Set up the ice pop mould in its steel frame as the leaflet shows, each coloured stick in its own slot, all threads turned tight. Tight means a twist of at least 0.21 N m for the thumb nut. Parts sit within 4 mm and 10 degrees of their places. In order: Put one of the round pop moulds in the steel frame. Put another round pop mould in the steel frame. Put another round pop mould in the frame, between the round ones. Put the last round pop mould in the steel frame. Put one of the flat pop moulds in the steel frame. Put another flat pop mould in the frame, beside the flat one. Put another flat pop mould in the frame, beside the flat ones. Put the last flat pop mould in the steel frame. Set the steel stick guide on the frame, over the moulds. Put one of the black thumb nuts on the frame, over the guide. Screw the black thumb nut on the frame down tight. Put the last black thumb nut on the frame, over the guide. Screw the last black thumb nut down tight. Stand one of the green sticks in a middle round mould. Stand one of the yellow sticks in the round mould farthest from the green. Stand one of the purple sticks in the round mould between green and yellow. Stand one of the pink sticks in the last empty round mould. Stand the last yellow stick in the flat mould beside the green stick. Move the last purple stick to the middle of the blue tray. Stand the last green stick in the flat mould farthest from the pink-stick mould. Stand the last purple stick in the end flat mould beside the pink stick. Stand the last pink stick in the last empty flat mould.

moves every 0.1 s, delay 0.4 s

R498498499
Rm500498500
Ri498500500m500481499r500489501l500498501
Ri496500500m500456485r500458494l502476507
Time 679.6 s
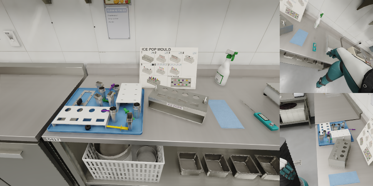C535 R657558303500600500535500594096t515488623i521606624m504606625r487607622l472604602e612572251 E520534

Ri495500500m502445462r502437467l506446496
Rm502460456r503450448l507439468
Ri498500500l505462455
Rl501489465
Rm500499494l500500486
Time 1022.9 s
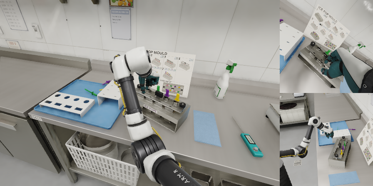C533 R505586388500600508545493589009t515530625i515564626m506543574r490540566l479539560e506600313 E472531

hold
hold
hold
hold
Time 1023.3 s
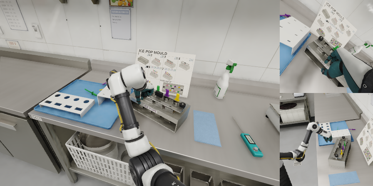C533 R502598386500600508541493591009t515530625i515564626m506543574r490540566l479539560e506608306 E472531

Rt514506499i499511501m500502504r500500501
Rt538522491i500538497m498511532r499500517l500499506
Rt548540477i503560486m496554551r496527549l496507529
Rt535553462i508559476m494598528r491579546l487539543
Rt503555456i509538477m500596494r493598514l478575523
Rt491535470i508519484r496575483l482570499
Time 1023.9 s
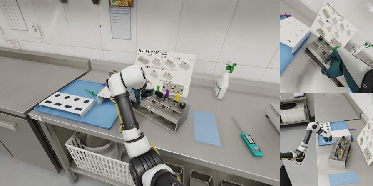C533 R502598386500600508541493591010t524533625i515571626m506544577r490540567l479539560e506608306 E472531

Rt491515486i505509491l495544482
Rt493505498m501505495r500511490l500515488
R500499497500499500500t496502501l502507493
R499505491501492500500t496501502
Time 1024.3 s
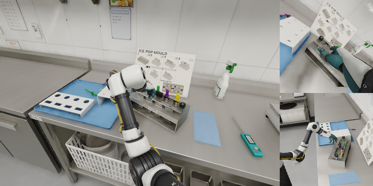C533 R502598386500600508541493591031t566595580i523637603m502644611r482625613l460595603e506608306 E472531

R499511483501485500500t498501500m500502498
R500517476501478500500
R500520472502474500500t500500499
R499522470502473501500t501499500
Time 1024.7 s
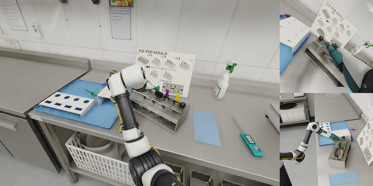C533 R502598386499600508540493591030t557604575i527643597m504654602r482645598l459622586e506609305 E472531

R499522471502473501500t500499500
R499522471501472500500t501500500
R499522471501472500500t500501500
R499522471501472501500
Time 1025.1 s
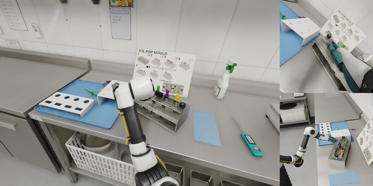C533 R501606376497599510508491599030t555604574i527643597m504654601r482645598l460623585e515621295 E472531

R499522472501473501500
R499518475501477501500
R499513480501482501500
R499507489500490501500
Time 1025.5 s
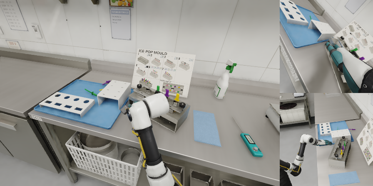C533 R501616365493599510469488594030t556604574i527643597m504654601r482645598l460623585e532630286 E472531

R499502496
hold
hold
hold
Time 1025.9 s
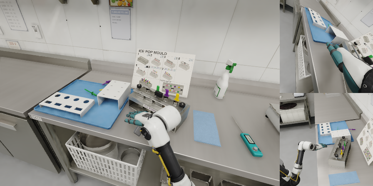C533 R501624356490599509441486580030t556604574i527643597m504654601r482645598l460623585e549632280 E472531

hold
R499499500
hold
hold
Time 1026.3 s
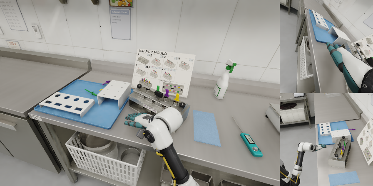C533 R501624355489599508441487580030t556604574i527643597m504654601r482645598l460623585e550632280 E472531

hold
R499498499 B501502499
B503506495
B505513490
B508520485
B511526481
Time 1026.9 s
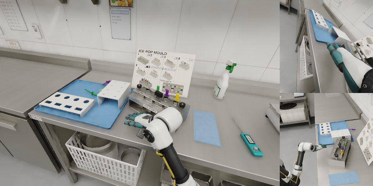C533 R500624356489599508441487580030t556604574i527643597m504654601r482645598l460623585e549632280 E472531

B514533476
B517539470
B520544466
B521549463
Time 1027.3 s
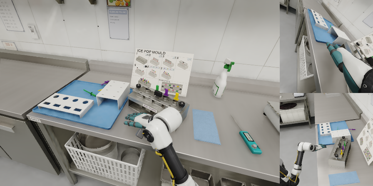C533 R500624355489599508441487580030t556604574i527643597m504654601r482645598l460623585e546632280 E472531

B524554459
B526557456
B527561454
B528563452
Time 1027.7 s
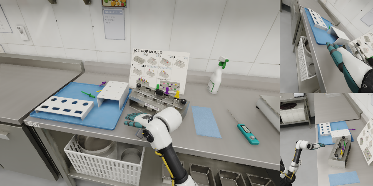C533 R500624355489599509441486580030t556604574i527643597m504654601r482645598l460623585e546632279 E472531

B530565450
B531567449
B531567449
B530566449
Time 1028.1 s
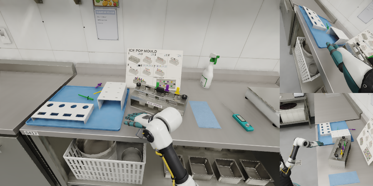C533 R500624356489599508441487580030t556604574i527643597m504654601r482645598l460623585e546632279 E472531

B530565450
B529564451
B528562452
B527559454
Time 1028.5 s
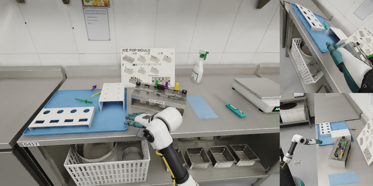C533 R500624356489599509441487580030t556604574i527643597m504654601r482645598l460623585e547632280 E472531

B525555458
B522551462
B520546465
B518541469
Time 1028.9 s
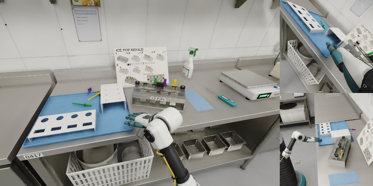C533 R501624356489599508441487580030t556604574i527643597m504654601r482645598l460623585e547632280 E472531

B515535473
B512529478
B510523482
B507516488
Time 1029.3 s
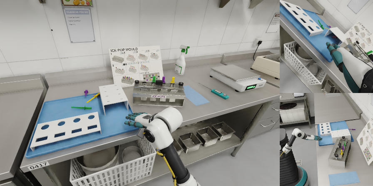C533 R501624356489599508441487580030t556604574i527643597m504654601r482645598l460623585e549632280 E472531

B504509493
hold
hold
hold
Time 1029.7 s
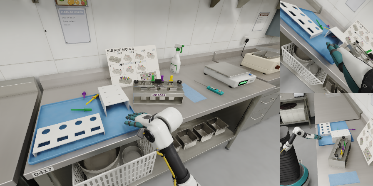C533 R501624356489599508441487580030t556604574i527643597m504654601r482645598l460623585e551632281 E472531

hold
hold
hold
hold
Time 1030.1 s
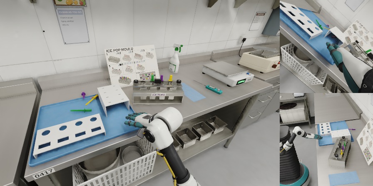C533 R501624356489599508441487580030t556604574i527643597m504654601r482645598l460623585e550632281 E472531

hold
R498505493501499500500
R496512488501498500500
R495515485501498500500
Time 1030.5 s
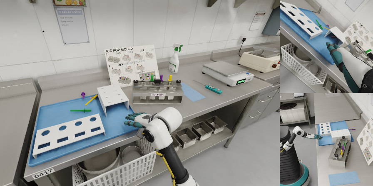C533 R500624356489599508441487580030t556604574i527643597m504654601r482645598l460623585e549632281 E472531

R495512487501498500500
R497507492
hold
R499499499
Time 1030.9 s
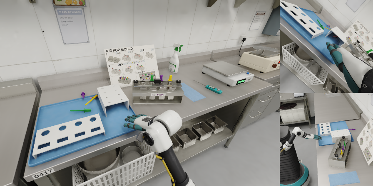C533 R499628353489599509440486579030t556604574i527643597m504654601r482645598l460623585e548634275 E472531

hold
hold
hold
hold
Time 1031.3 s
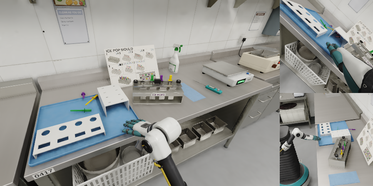C533 R499631350489599510439485578030t556604574i527643597m504654601r482645598l460623585e547635272 E472531

R496507503
R493515507
R489516512501499501500
R487512517502500502500
R485508522503500502500
